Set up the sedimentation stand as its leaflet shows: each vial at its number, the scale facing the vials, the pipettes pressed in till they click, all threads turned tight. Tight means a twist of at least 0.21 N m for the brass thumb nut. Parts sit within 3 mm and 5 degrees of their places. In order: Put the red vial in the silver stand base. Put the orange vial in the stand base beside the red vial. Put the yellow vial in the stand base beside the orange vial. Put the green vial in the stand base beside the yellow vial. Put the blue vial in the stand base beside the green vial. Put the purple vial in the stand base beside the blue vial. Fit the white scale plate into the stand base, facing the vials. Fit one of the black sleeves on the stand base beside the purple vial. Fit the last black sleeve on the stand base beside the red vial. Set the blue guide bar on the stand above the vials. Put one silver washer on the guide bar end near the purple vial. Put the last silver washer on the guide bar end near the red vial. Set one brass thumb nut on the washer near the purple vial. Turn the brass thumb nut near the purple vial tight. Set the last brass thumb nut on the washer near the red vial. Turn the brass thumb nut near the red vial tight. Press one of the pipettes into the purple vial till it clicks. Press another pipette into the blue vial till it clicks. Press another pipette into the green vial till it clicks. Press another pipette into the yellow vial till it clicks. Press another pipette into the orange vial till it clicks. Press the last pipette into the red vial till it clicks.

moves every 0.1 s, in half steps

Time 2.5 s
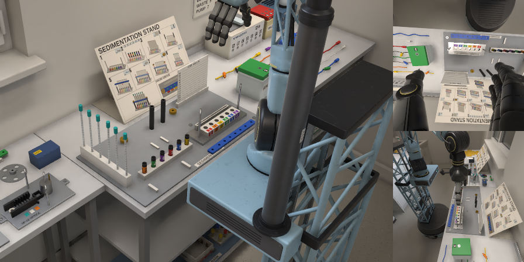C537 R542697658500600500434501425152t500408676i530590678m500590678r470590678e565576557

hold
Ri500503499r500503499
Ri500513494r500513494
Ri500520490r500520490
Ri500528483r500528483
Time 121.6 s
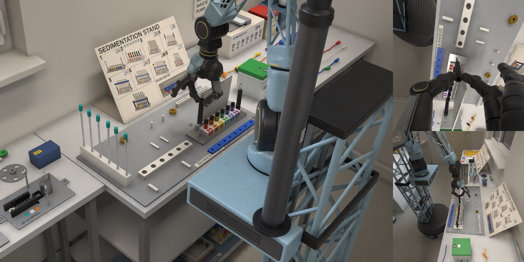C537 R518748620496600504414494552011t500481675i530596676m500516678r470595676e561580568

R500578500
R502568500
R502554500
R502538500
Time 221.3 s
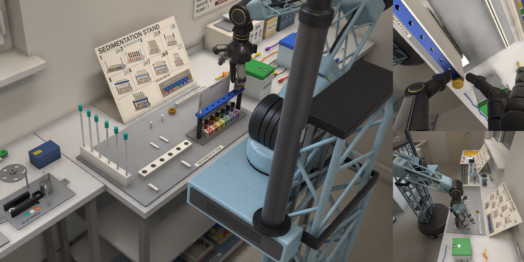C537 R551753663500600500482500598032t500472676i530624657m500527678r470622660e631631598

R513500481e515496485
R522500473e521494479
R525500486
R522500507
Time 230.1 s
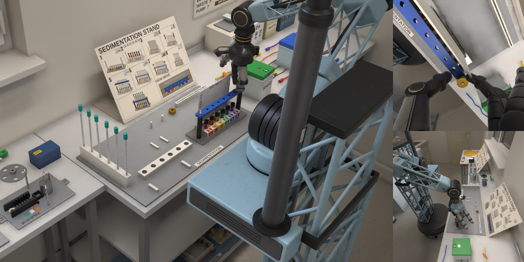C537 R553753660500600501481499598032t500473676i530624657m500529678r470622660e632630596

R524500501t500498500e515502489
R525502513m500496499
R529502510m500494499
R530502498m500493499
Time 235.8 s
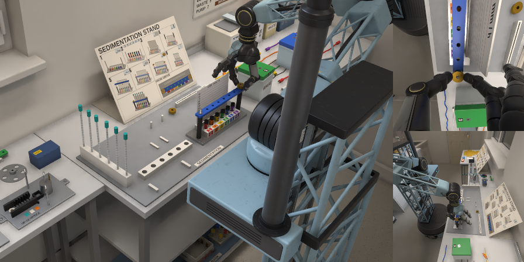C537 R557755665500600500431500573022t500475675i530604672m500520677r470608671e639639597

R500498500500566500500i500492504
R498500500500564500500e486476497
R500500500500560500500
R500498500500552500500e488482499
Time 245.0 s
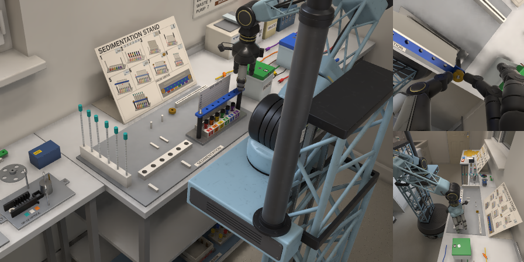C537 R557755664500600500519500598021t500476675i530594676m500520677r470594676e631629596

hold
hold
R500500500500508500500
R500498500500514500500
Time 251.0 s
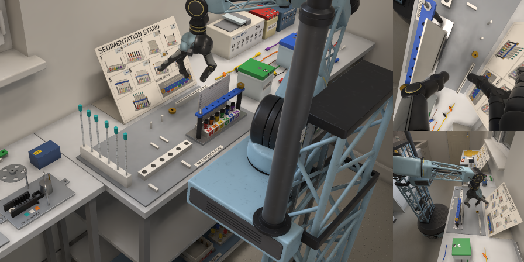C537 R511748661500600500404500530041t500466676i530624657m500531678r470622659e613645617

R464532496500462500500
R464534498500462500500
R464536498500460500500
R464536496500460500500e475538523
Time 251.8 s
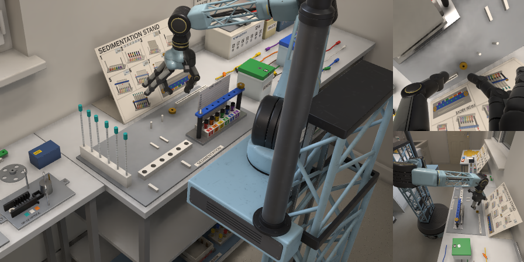C537 R497764660500600500403500475041t500466676i530624657m500531678r470622659e601659627

R472564498500470500500e473552522
R482566497500478502500e483550517
R488558499502488502500e491534511
R496544500e494524506
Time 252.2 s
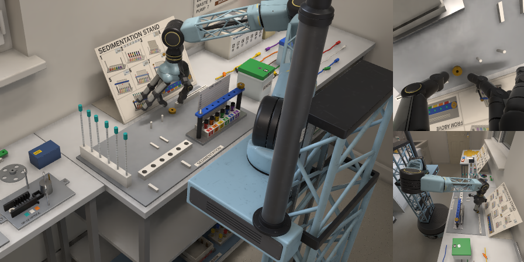C537 R492776660500600499409500459041t500466676i530624657m500531678r470622659e597668630

R500526500e494516504
hold
R500502500
R500500500500500500500
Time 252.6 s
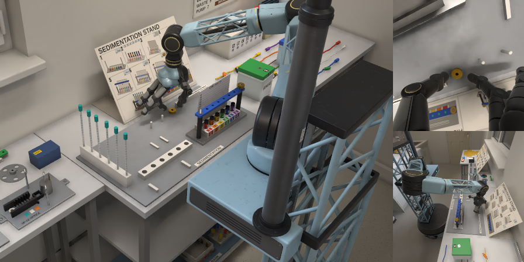C537 R492780660500600500409500459041t500466676i530624657m500531678r470622659e596670631

hold
hold
hold
Rt500501500m500499500r500502498
R500502500m500498500
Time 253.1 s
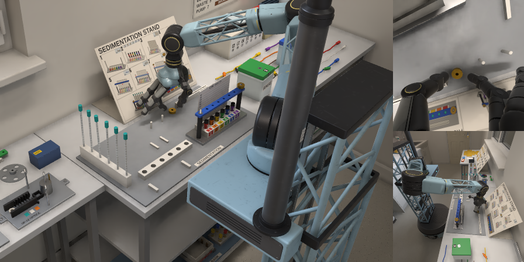C537 R492780660500600500409500459041t500467676i530624657m500531678r470622659e596670631

R500504502t500505499i500497503m500492498r500500499
R500506502t500502500i500501499m500499500r500503497
R500508504t500503499i500499501m500496499r500503497
R500508502t500500501i500502498m500503501r500505496
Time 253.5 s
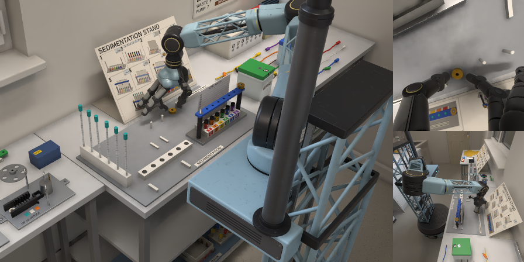C537 R492781661500600500409500459034t500469675i530623658m500527677r470620662e596671631

R500508504i500501499m500502501
R500508502r500505496
R500510500r500504496
R502510500r500502498
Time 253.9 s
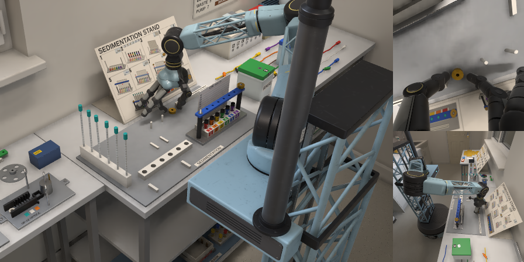C537 R492783661500600500409500459036t500469676i530624657m500529678r470624658e596672631

R502510500
R500510500
R498510500
R500508500
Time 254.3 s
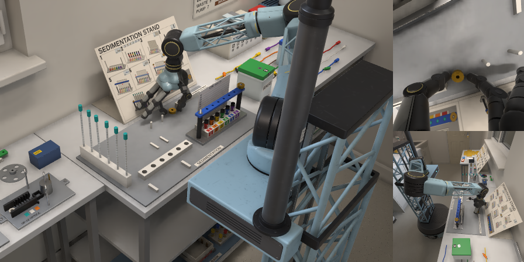C537 R492785661500600500409500459036t500469676i530624657m500529678r470625657e595673632

R500500500
hold
Rt500499500
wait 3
Rt500501500m500499500
Rt500504500m500496500
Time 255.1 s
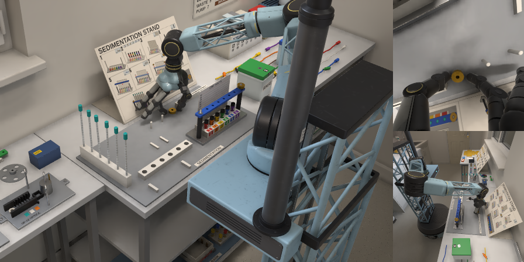C537 R492785661500600500409500459035t500469676i530624657m500528678r470625657e595673632

R502498500t500505500m500495500
Rt500505500m500495500
Rt500505500m500495500
R500500498t500505500m500495500
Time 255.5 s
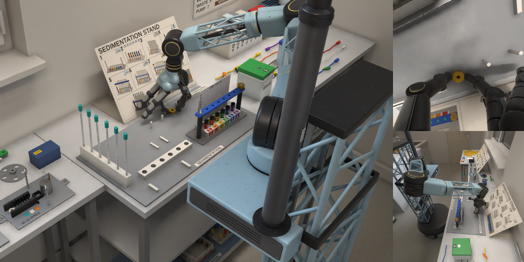C537 R492785661500600500409500459025t500474676i530624657m500523678r470625657e595673632

Rt500501500m500499500
Rt500505498i500498502m500492497r500497502
Rt500509496i500493506m500485494r500493506
Rt500511496i500493506m500482493r500493506
Ri500492506r500492506
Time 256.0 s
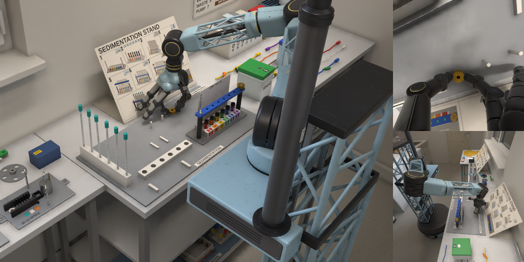C537 R492785661500600500409500459022t500476675i530619662m500522678r470619662e595673632

Rt500511497i500492506m500482494r500492506
Ri500492506r500492506
Ri500492505r500492505
R500500500500498500500t500511496i500492505r500492505
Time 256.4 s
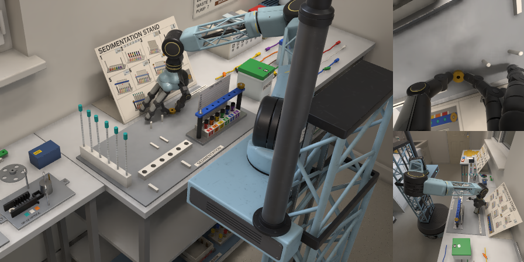C537 R492785661500600500409500459022t500476676i530610668m500521678r470610669e595673632

Ri500492505r500492505
Ri500492505r500492505
Ri500493504r500493504
hold
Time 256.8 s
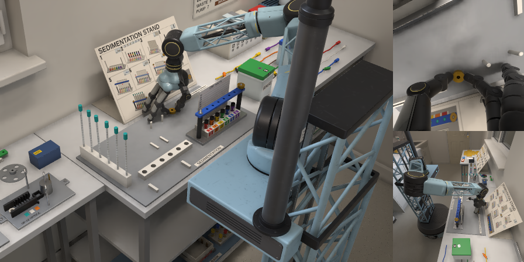C537 R492785661500600500409500458022t500476676i530600674m500521678r470600674e595673632

hold
R500488500
R500476498
R501458490i500498500m500482493r500499500
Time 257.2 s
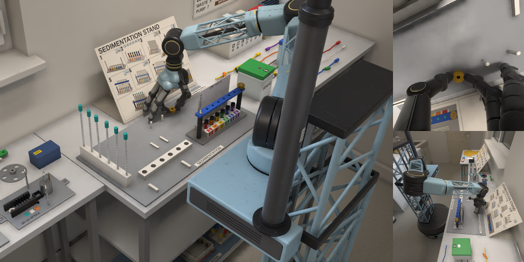C537 R492783661500600500409500458022t500476676i530599675m500522678r470598675e596671631

R503444476500498500500e515466489
R508426457500496500500i500498501r500499500e523454483
R511414443500494500500i500498501r500498501e531442476
R516410435500494500500e532436472
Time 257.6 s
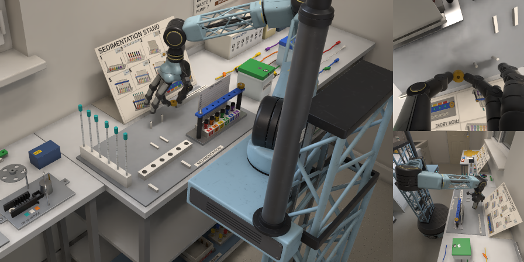C537 R494769653500600501410500456022t500476676i530596676m500522678r470596676e600661628

R520410433498492500500e534440470
R528414434498492498500e538440466
R532416434498492498500e542440461
R540420432498492500500e549442455
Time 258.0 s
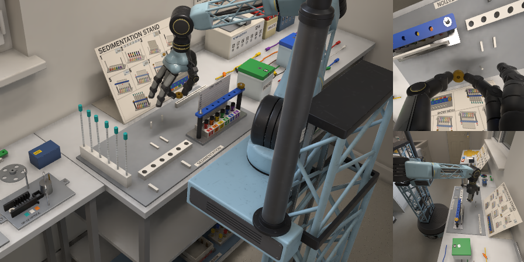C537 R499752640500600501413500451022t500476675i530595676m500522678r470595676e608649621

R548428431498492500500e557446451
R556442435498492500500e561460450
R559458440498492498500e561472452
R555484451498492498500e554486461
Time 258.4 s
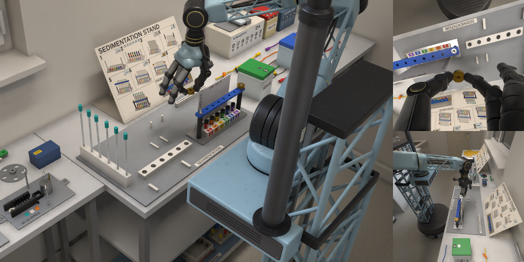C537 R509739627500600501416500446022t500476675i530595676m500522678r470595676e620640611

R546508463498494498500e543498473
R529524478
R516530491
R506522498
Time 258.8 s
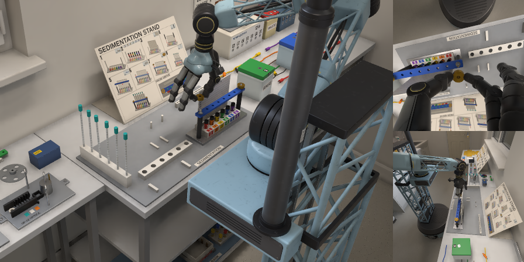C537 R516743622500600500417500444022t500476675i530595676m500522678r470595676e626640607

R502512498
hold
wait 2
R500500500
R502504498
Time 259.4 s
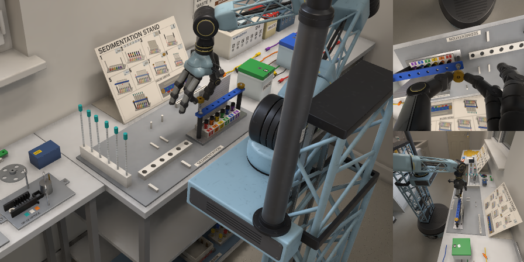C537 R517744621500600500417500444022t500476675i530595676m500522678r470595676e626641608

R502508498
R502510496
R502508498
R502508498
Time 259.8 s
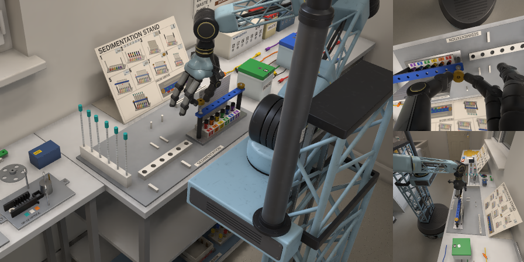C537 R517746621501600500417500444022t500476675i530595676m500522678r470595676e626641608

R502508498
R502510496e506512504
R502510496e506512504
R502510498
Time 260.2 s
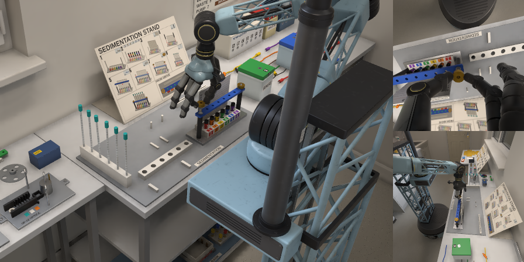C537 R517748620500600500417500444022t500476675i530595676m500522678r470595676e627643609

R502510500
R500510500
R500510500
R500510500
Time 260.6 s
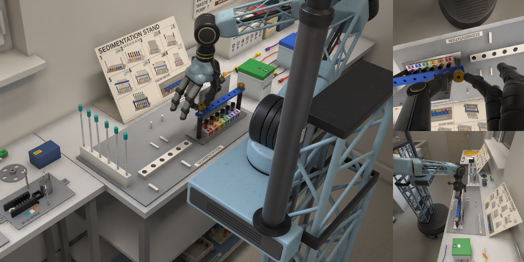C537 R518750620500600500417500444022t500476675i530595676m500522678r470595676e626644609

R500510498
R500510498
R500510500
R500510500
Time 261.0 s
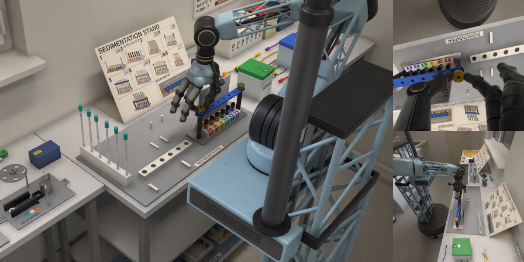C537 R518752620501600500417500444022t500476675i530595676m500522678r470595676e626644610

R500508500
R500506500
R500506500
R500506500
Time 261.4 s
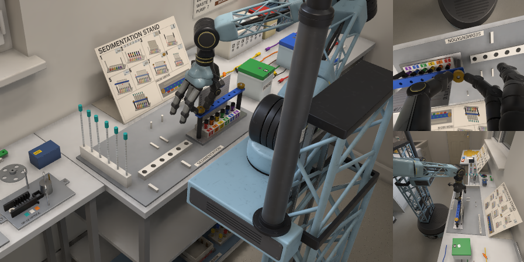C537 R518754620500600500417500444022t500476675i530595676m500521678r470595676e626645610

R500500500
hold
hold
hold
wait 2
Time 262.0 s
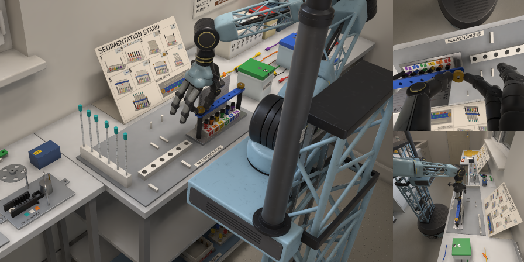C537 R518754620500600500417500444022t500476675i530595676m500521678r470595676e626645610

R500500500500506500500t500508497m500486495
R500502500500516500500t500503499m500494498
R500502500500534500500t500501500m500499500
R500502500500550500500t500501500m500499500e494484496
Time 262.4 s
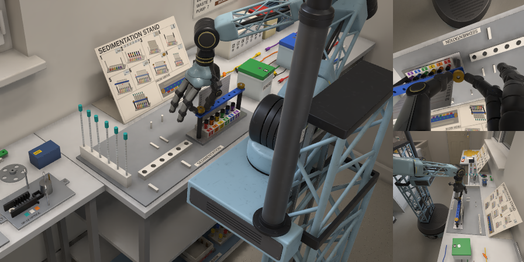C537 R518754620500600500409500458024t500475676i530595676m500523678r470595676e625643610

R500502500500568500500e492480494
R500502500500582500500e490474493
R500500500500588498500e486470493
R500500502500590498500
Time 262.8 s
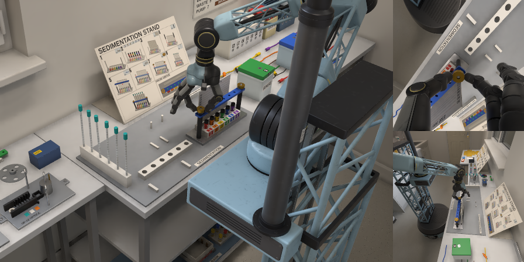C537 R518754620500600500401500514025t500475676i530595676m500523678r470595676e623638608

R500500502500590500500t500503499m500497499e483468491
R500500500500590500500m500496499
R500500500500590500500e483468489
R500500500500578500500m500495499
